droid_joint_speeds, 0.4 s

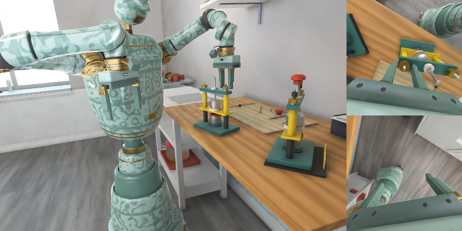R joints 136 81 -119 134 -116 114 -165, 327 -335 1080, 1 0 -100, 0 -100 0, 110. L joints 129 19 -123 93 145 -83 147, 487 92 1087, 0 -1 -100, -90 44 0, 38. Torso joints 350. Base. Camera 811 -784 1241, -54 79 -28, 83 55 -7

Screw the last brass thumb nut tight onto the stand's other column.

[0.00, 0.00, 0.00, 0.00, 0.00, 0.00, 0.00, 0.00, 0.00, 0.00, 0.00, 0.00, 0.01, 0.00, 0.01, 1.00, 0.000, 0.000, 0.000, 0.000]
